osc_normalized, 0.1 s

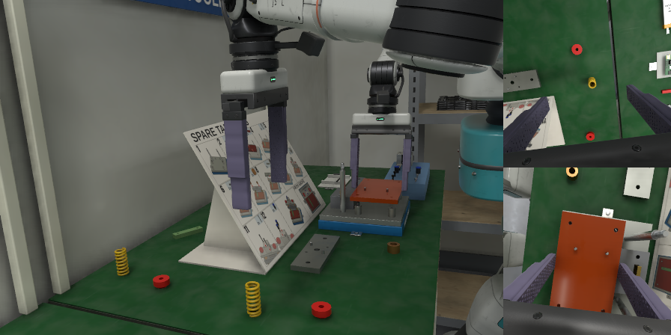R 304 -107 89, 1 21 -98, 100 0 1, 102. L 401 360 204, 1 0 -100, 0 100 0, 128. Base. Camera 152 927 370, 41 -89 -22, -91 -41 -6

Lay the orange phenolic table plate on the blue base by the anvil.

[-0.004, -0.002, -0.006, 0.009, 0.018, 0.000, -0.44, 0.000, 0.000, 0.000, 0.000, 0.000, 0.000, -1.00, 0.000, 0.000, 0.000]
